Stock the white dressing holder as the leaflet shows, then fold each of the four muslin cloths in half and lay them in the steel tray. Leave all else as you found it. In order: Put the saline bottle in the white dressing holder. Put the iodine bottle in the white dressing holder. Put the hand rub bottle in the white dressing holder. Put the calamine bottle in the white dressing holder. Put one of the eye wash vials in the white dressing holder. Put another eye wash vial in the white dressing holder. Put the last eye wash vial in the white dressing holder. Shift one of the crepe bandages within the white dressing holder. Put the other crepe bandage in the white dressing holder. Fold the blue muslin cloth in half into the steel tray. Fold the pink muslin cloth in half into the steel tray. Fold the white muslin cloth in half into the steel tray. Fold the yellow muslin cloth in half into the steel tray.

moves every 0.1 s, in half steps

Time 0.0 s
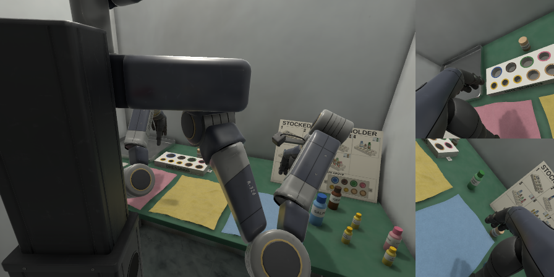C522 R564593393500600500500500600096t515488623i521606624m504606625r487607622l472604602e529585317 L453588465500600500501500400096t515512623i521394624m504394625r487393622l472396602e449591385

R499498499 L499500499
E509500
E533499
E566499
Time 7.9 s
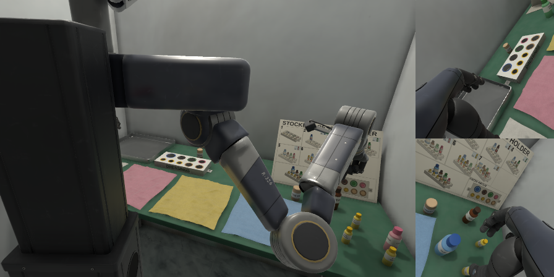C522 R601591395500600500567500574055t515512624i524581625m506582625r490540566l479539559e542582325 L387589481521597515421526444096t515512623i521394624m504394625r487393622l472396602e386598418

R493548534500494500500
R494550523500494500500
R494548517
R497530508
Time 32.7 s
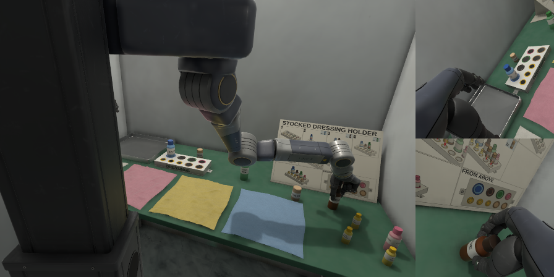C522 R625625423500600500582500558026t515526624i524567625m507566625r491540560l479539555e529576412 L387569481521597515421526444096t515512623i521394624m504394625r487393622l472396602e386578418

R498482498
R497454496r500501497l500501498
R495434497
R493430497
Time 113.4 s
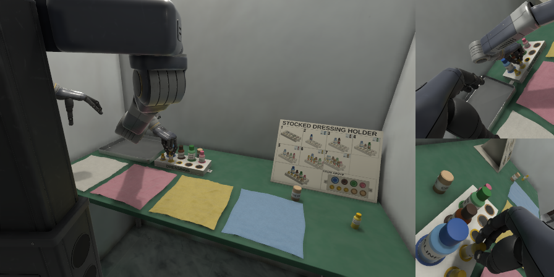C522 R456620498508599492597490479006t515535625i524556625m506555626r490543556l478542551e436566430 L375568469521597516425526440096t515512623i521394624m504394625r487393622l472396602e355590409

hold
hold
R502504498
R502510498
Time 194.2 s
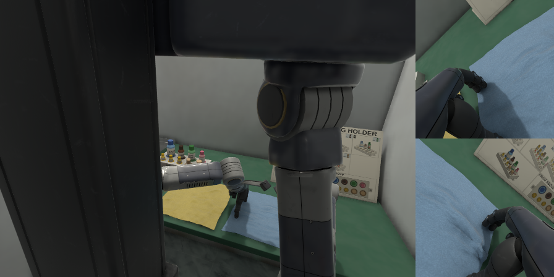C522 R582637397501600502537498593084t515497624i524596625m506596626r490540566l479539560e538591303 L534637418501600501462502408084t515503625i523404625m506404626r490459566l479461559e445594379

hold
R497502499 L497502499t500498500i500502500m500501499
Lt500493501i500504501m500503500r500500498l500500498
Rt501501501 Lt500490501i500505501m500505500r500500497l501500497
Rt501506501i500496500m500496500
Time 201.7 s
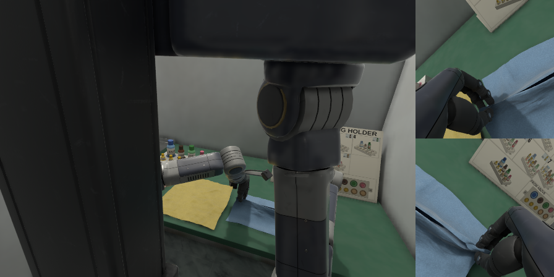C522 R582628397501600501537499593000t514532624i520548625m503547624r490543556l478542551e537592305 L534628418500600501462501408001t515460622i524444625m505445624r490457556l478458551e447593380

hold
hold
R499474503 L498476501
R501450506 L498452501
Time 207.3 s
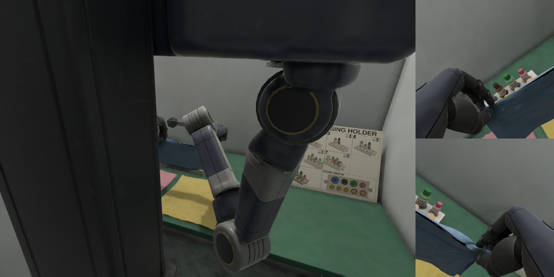C522 R506584434513592536531462587000t515533624i520548625m503547624r490543556l478542551e519594336 L455584450513593536469538413000t515459622i524443625m505445624r490457556l478458551e432594349

B500501500
B501506500
B502514500
B503523500
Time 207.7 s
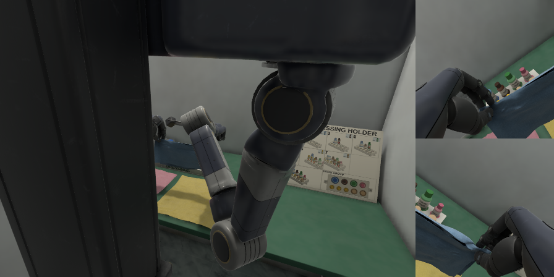C522 R504584435512592536531462587000t515533624i520548625m503547624r490543556l478542551e516594337 L453583451513593536469538413000t516459622i524443625m505445624r490457556l478458551e429594351

B504531500
B505539501
B506545501
B506551500
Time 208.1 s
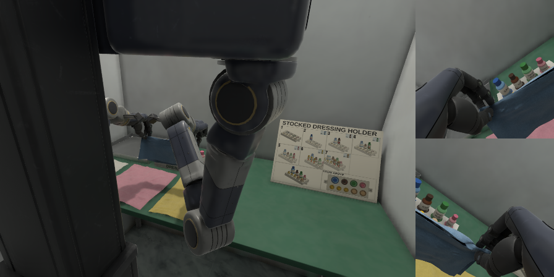C522 R487584444513593536531462587000t515533624i520548625m503547624r490543556l478542551e501594345 L436584460513593536469538413000t515459622i524443625m505445624r490457556l478458551e415594358

B507556500
B508559501
B508562501
B508564501
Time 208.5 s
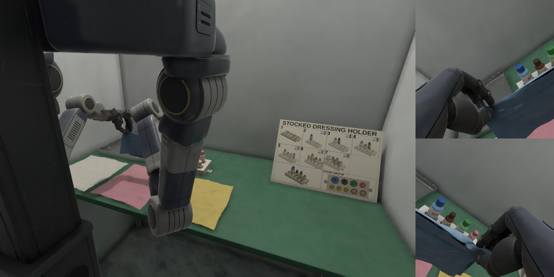C522 R462584456513593536531462587000t515533624i520548625m503547624r490543556l478542551e478594357 L411584472513593536469538413000t516459622i524443625m505445624r490457556l478458551e391594370

B509565501
B509565501
B508563500
B507560500
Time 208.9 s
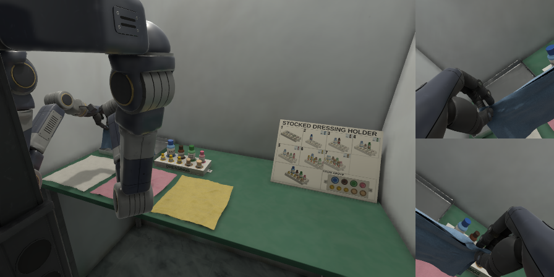C522 R436584469513593536531462587000t515533624i520548625m503547624r490543556l478542551e452594370 L385584485513593536469538413000t515459622i524443625m505445624r490457556l478458551e365594383

B507557501
B507552501
B506547501
B505540500
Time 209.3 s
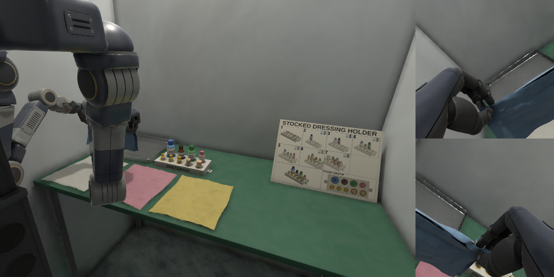C522 R416584479513593536530462587000t515533624i520548625m503547624r490543556l478542551e431594381 L365584495513593536470538413000t515459622i524443625m505445624r490457556l478458551e344594393

B504533500
B504526500
R504498495 B503518500
B501509500
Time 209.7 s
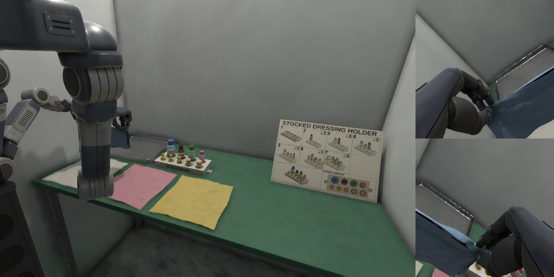C522 R406584484513593536530462587000t515533624i520548625m503547624r490543556l478542551e421594386 L355584500513593536469538413000t515459622i524443625m505445624r490457556l478458551e333594399

hold
hold
hold
hold
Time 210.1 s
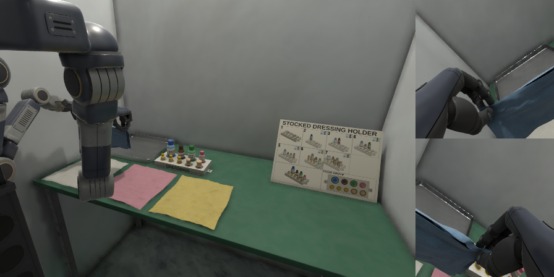C522 R407584483512593536531462587000t515533624i520548625m503547624r490543556l478542551e420594386 L356584499513593536469538413000t515459622i524443625m505445624r490457556l478458551e333594399

hold
hold
hold
hold
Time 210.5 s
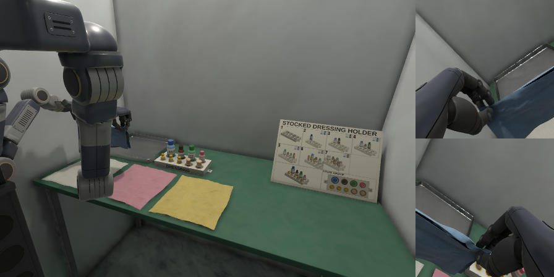C522 R407584484513593536530462587000t515533624i520548625m503547624r490543556l478542551e420594386 L356584499513593536470538413000t515459622i524443625m505445624r490457556l478458551e333594399

hold
hold
hold
E510499
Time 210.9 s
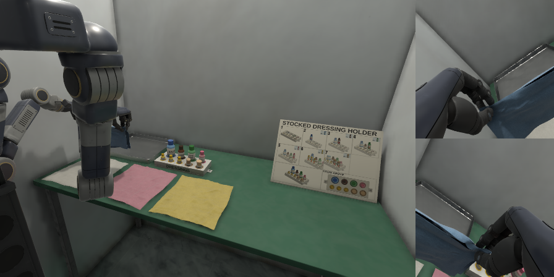C522 R407584484513593536530462587000t515533624i520548625m503547624r490543556l478542551e420594386 L356584499513593536469538413000t515459622i524443625m505445624r490457556l478458551e333594399

E534497
E564495
E583493
E581493
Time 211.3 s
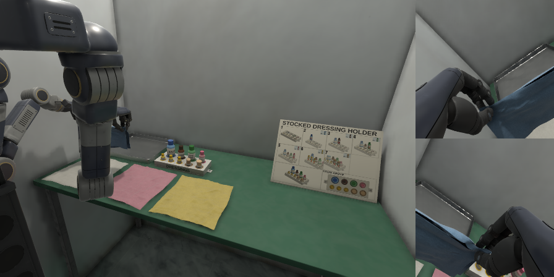C522 R407584484513593536530462587000t515533624i520548625m503547624r490543556l478542551e420594386 L356584499513593536469538413000t515459622i524443625m505445624r490457556l478458551e333594399

E558495
hold
hold
hold
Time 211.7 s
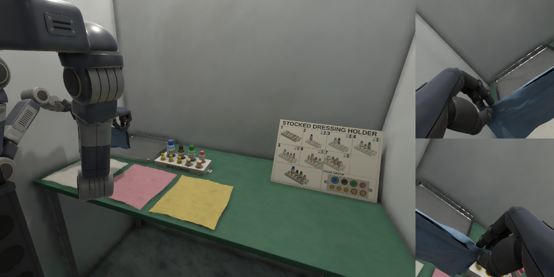C522 R407584484513593536530462587000t515533624i520548625m503547624r490543556l478542551e420594386 L356584499513593536469538413000t515459622i524443625m505445624r490457556l478458551e333594399

hold
hold
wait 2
R500508498e500508500 L500506498e500508500
R500522498e500524500 L500522498e500524500
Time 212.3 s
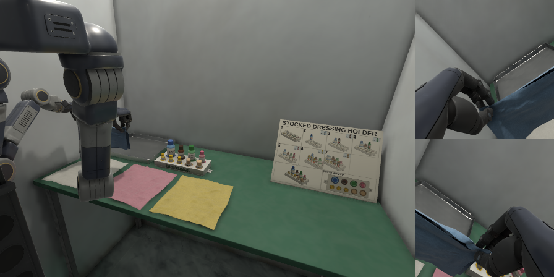C522 R406585484513593536530462587000t515533624i520548625m503547624r490543556l478542551e420595386 L356585499513593536470538413000t515459622i524443625m505445624r490457556l478458551e333595399

R502536498e500538500 L500538498e500538500
R502540498e500542500 L502540498e500542502
R502534498e498538502 L502534498e500540504
R500520498e498524502 L500520498e500526504
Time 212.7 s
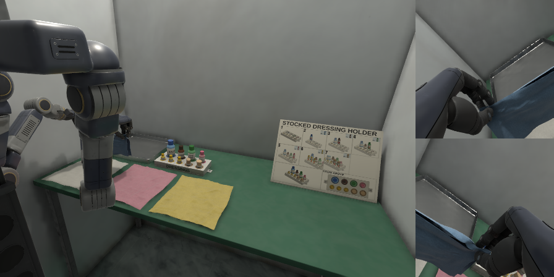C522 R407593484513593536530462587000t515533624i520548625m503547624r490543556l478542551e420603386 L356594499513593536469538413000t515459622i524443625m505445624r490457556l478458551e333603399

hold
hold
hold
hold
R502500498
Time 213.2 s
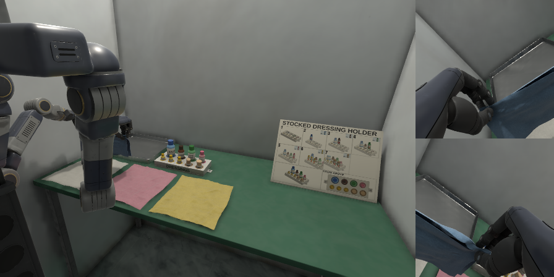C522 R406594484513592536530462587000t515533624i520548625m503547624r490543556l478542551e420604387 L356594499513593536469538413000t515459622i524443625m505445624r490457556l478458551e333604399

R502500502 L502500504
R512500529502500500500 L510500529502500500500
R519500558504500500500 L517500558504500500500
R523502574506500497500 L521500574506500497500
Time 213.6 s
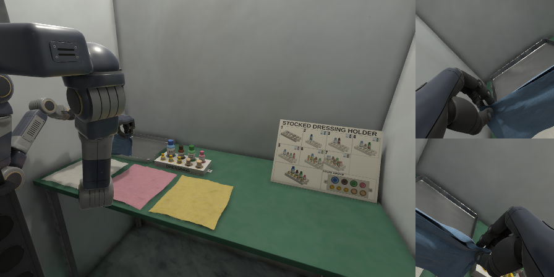C522 R409594490513592537530461587000t515533624i520548625m503547624r490543556l478542551e417603390 L358594506513592537469539413000t515459622i524443625m505445624r490457556l478458551e334605406

R524502576506500497500 L522500576506500497500
R523500574506500499500 L521500574506500497500m500509496
R523498572508502499500 L523498572506500499500
R525500571508502497500 L523498572508500499500i497511496
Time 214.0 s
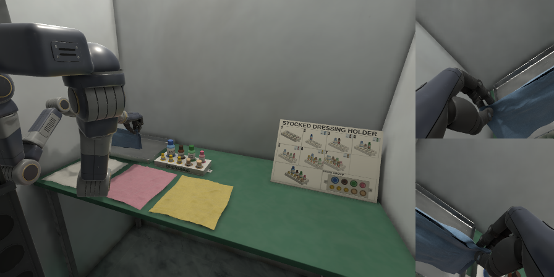C522 R413594507514590540530457585000t515533624i520548625m503547624r490543556l478542551e412600399 L363594523515591540470542415000t515459622i524443625m505445624r490457556l478458551e336606421

R525500571506500497500e479480543 L521500572508500497500
R523502574506500499500 L521502572506500497500
R523502574508500499500 L523502572506500499500
R527506571 L523506572506500499500
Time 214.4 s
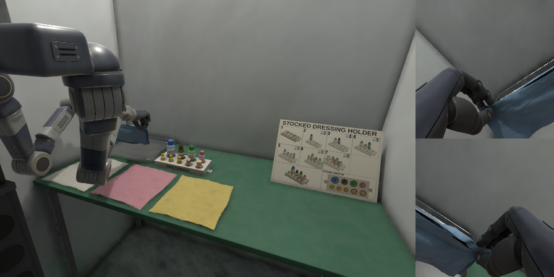C522 R418595524516589544530454583000t515533624i520548625m503547624r490543556l478542551e409595409 L368595540516589543470546416000t515459622i524444625m505445624r490457556l478458551e339604433

R527512569506500497500 L525512569506500499500
R527514569506500497500 L525516569506500497500
R527516569506500499500 L525516569t502483493
R527516569506500499500 L525516569504500500500
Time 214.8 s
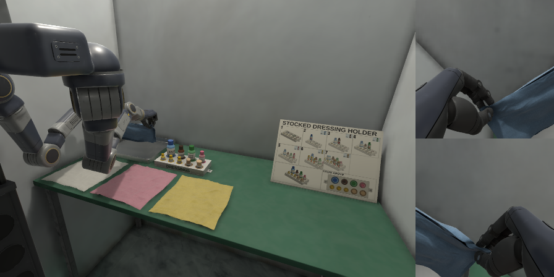C522 R424598540517587546529451582000t515533624i520548625m503547624r490543556l478542551e409590419 L373598556517587546471549418000t515459622i524443625m505445624r490457556l478458551e341600443

R527516569 L525516569506498499500
R527516569504500500500 L525518569506498499500
R529516569506500499500 L525518567506500499500
R529516569506500497500 L527516567
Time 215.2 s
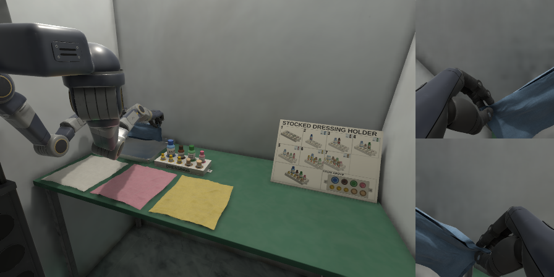C522 R430602556517586548529449581000t515533624i520548625m503547624r490543556l478542551e413582431 L379602572518586549471552419000t516459622i524443625m505445624r490457556l478458551e344594454

R524514565 L524514563504500498500
R517508538504500500500 L513508539
R507500509
hold
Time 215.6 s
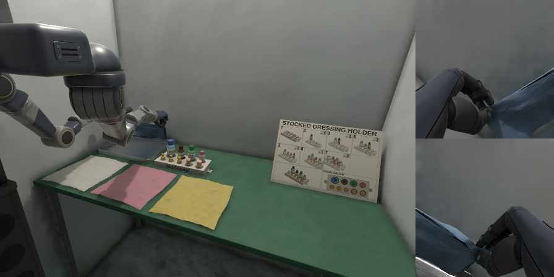C522 R433605566518585550529447580000t515533624i520548625m503546624r490543556l478542551e419574440 L382605582519585550472553420000t516459622i524443625m505445624r490457556l478458551e346589461

hold
R501498496
L502500500
hold
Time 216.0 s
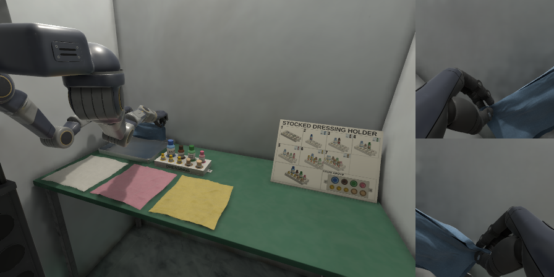C522 R433605566518584550529447580000t515533624i520548625m503546624r490543556l478542551e419574440 L382605582519585550472553420000t516459622i524443625m505445624r490457556l478458551e346589461

hold
hold
L500498496
hold
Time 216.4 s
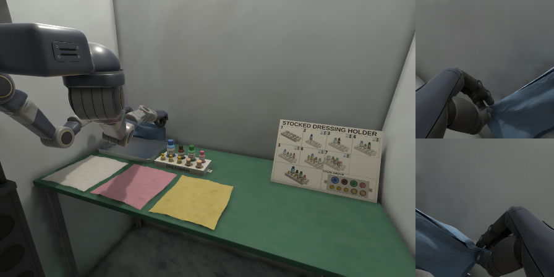C522 R433605566518584550529446579000t515533624i520548625m503546624r490543556l478542551e419574440 L382605582519585550472553420000t516459622i524443625m505445624r490457556l478458551e346589461

hold
hold
hold
hold
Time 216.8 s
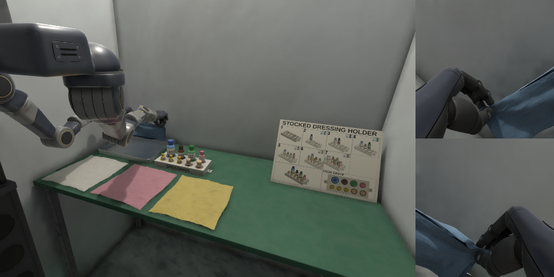C522 R433605566518584550529446579000t515533624i520548625m503546624r490543556l478542551e419574440 L382605582519585550472553420000t516459622i524443625m505445624r490457556l478458551e346589461

hold
hold
hold
hold
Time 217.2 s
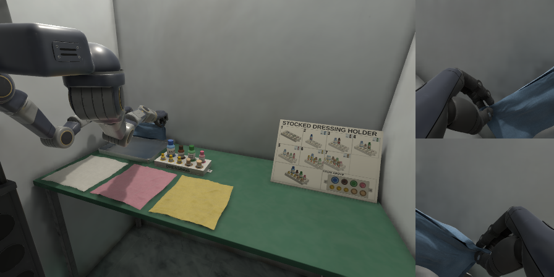C522 R433605566518584550529446579000t515533624i520548625m503546624r490543556l478542551e419574440 L382605582519585550472553420000t516459622i524443625m505445624r490457556l478458551e346589461

hold
hold
hold
hold
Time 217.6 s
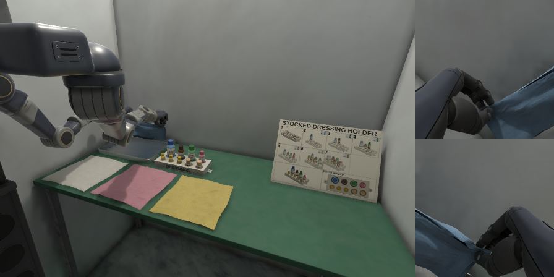C522 R433605566518584550529446579000t515533624i520548625m503546624r490543556l478542551e419574440 L382605582519585550472553420000t516459622i524443625m505445624r490457556l478458551e346589461

hold
hold
hold
hold
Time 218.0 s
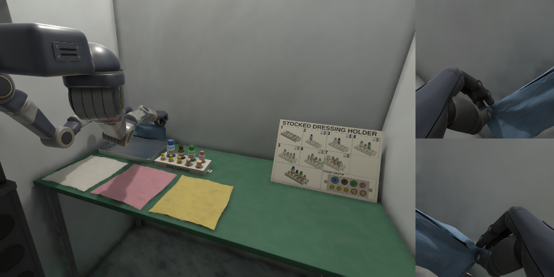C522 R433605566518584550529446579000t515533624i520548625m503546624r490543556l478542551e419574440 L382605582519585550472553420000t516459622i524443625m505445624r490457556l478458551e346589461

hold
R504510498 L502510498502500500500
R504522498502500500500 L504524498
R503526494 L501528496502500500500
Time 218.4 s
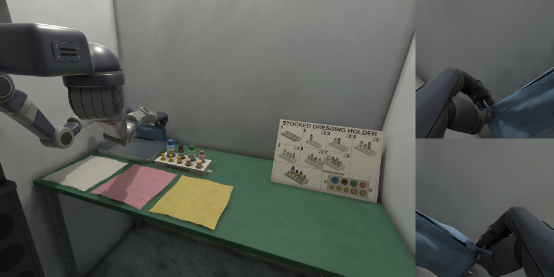C522 R433607566518584551528446579000t515533624i520548625m503546624r490543556l478542551e420574440 L382608582519584550472554421000t516459622i524443625m505445624r490457556l478458551e345589461

R500526488504500500500 L501524492504500500500
R498520480 L498520484
R495514472504500498500 L493518477504500500500
R492510471 L491512473
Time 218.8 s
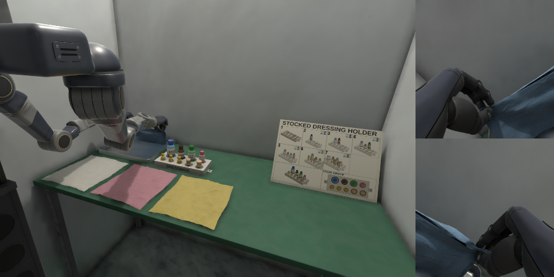C522 R433612563519583553528444578000t515533624i520548625m503546624r490543556l478542551e420579436 L382613579519583552472556422000t516459622i524443625m505445624r490457556l478458551e344592457

R492512471502500500500e489524475 L490512471504500500500
R495512472504500500500e489522475 L493512473
R495514472 L493514475502500498500
R493514475502500500500 L493514475
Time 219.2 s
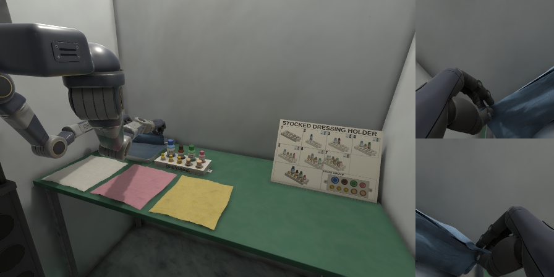C522 R431615557520582554528442577000t515533623i520548625m503546624r490543556l478542551e418584430 L380616574520582554473558423000t516459622i524443625m505445624r490457556l478458551e342596451

R495516474502500500500 L493516475502500500500
R495516474 L493516477504500500500
R493516475502500500500 L493516477
R493516475 L493516475
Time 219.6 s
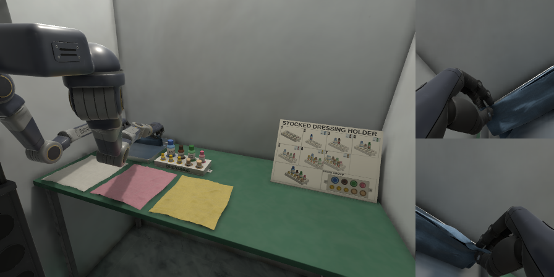C522 R429619552520581556527441576000t515533623i520548625m503546624r490543556l478542551e418589425 L378620569520581556473559424000t516459622i524443625m505445624r490457556l478458551e340599446

R495516474502500498500 L493518475502500500500
R495516476 L493516477
R493518477502500500500 L491518477502500500500
R493516477 L493516477
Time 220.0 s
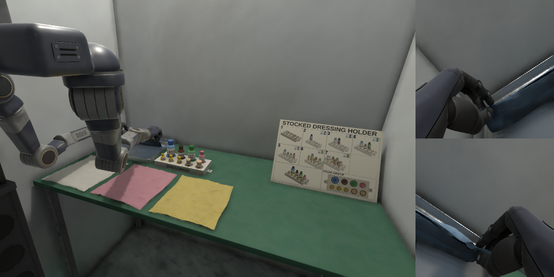C522 R427623548520580557527440575000t515533623i520548625m503546624r490543556l478542551e418592421 L376624564521580557473560425000t516459622i524443625m505445624r490457556l478458551e338601441

R495516474502500500500 L493516477502500500500
R495516474 L493516475
R493516475 L493516475
R493516475 L493516477502500500500
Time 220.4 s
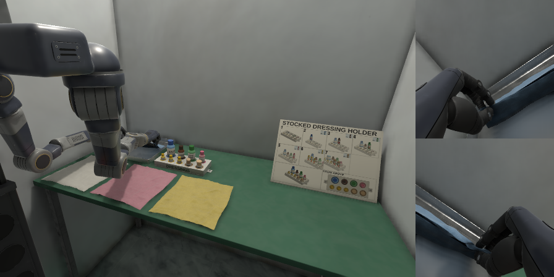C522 R426627543520579557527439575000t515533623i520548625m503546624r490543556l478542551e419595416 L375628559521579557473561425000t516459622i524443625m505445624r490457556l478458551e336603436

R495516476502500500500 L491516477
R495516476 L491516475
R493516477 L493516475
R493516475502500498500 L493516477502500500500
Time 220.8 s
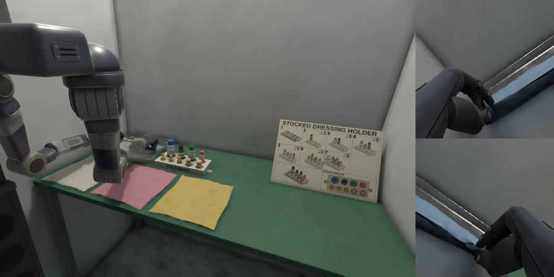C522 R424631538520579558527439574000t515533623i520548625m503546624r490543556l478542551e420598411 L373632554521579558474562426000t516459622i524443625m505445624r490457556l478458551e333604431

R495514476 L493516479
R498510484 L496508486
R499502494 L499502494
hold
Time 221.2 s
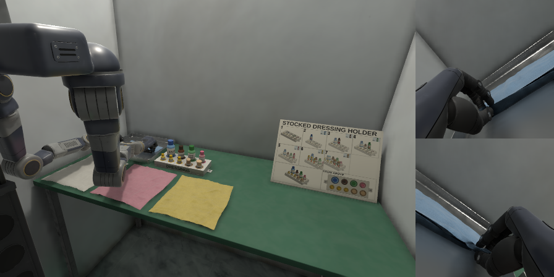C522 R423633535521578558526438574000t515533623i520548625m503546624r490543556l478542551e421599409 L372634551521578558474562426000t516459622i524443625m505445624r490457556l478458551e331605428

hold
R499498492m502493496 L497496492
R498496486t502514495i501493497m502499498r500499502l500499501 L494496487t501491497i499506498m500504498r500501502l500501501
R498496486t501502499i503507500m502510500r500499504l500499503 L496496486t500504500i500497499m501495500r500501504l501501503
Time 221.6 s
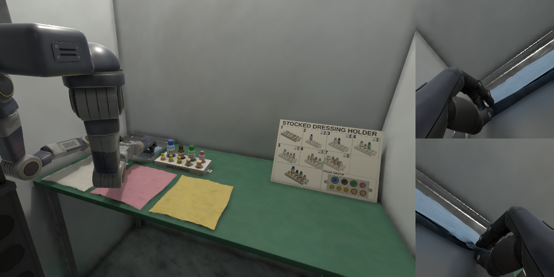C522 R422633534521578558526438574000t516534623i521549625m505548624r490543557l478541552e421599408 L371634550521578558474562426000t516459622i524443625m506445624r490458557l478459552e331605427

R499496488t500494501i503517501m501519502r500496507l501498507 L497494488t499514502i500490500m501488501r500502508l501502507
R497496490t499491501i502518501m501519501r500498507 L497496490t499516502i500489500m501488501r500501505l501502506
R497496492i501513500m501512501r500499505 L499496492i500492501m500492501
R499496494t500497500m500504500r500501503l500500502 L501496494t500504500i500498500m500498500r500500502l500500502
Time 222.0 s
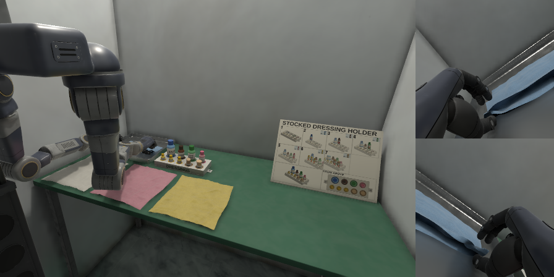C522 R422633532521578558526438574026t515526624i524567625m506568625r490540565l479539558e421600406 L371633548521578558474562426026t515473624i524432625m506432625r490459563l479461558e332605425

R500496496i500501499r500500502 L501498494t500502500
R500496496m500499500l500500501 L499498494r500500502
R499494494 L499496494
R499492490 L499492490r500501501
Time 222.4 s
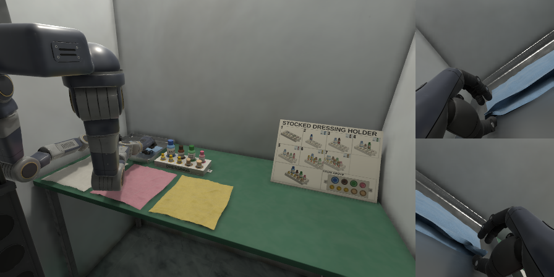C522 R422632531521578558526438574026t515526624i524567625m506567625r490540566l479539559e421600405 L370633547521579558474562426026t515474624i524433625m506433625r490459565l478461559e332605424

R496488484 L496486486
R493482479 L494480481t500499500
R491472473 L493472473
R490462467 L490464465
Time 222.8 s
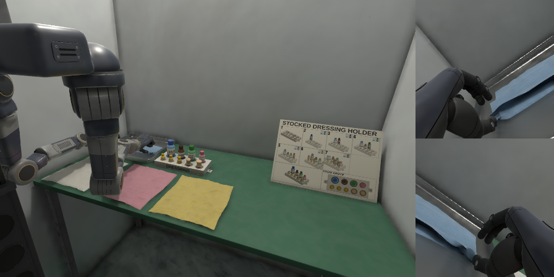C522 R420627527521578558526438574026t515526624i524567625m506567625r490540566l479539559e421602401 L369628543521578558474562426026t515474624i524433625m506433625r490460566l478461559e333606419

R490460465 L488460465
R493474477 L493472477
hold
hold
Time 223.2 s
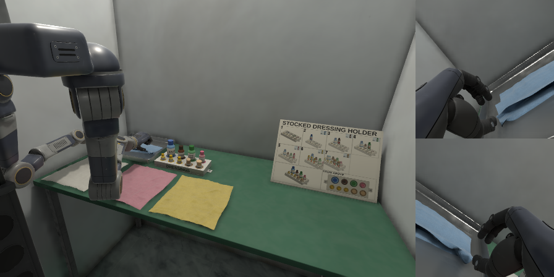C522 R419623523521578558526438574026t515526624i524567625m506567625r490540566l479539559e422603397 L367624539521579558474562426025t515473624i524433625m506433625r490460566l478461559e333606415

R500500500
hold
hold
R501498496 L501498496
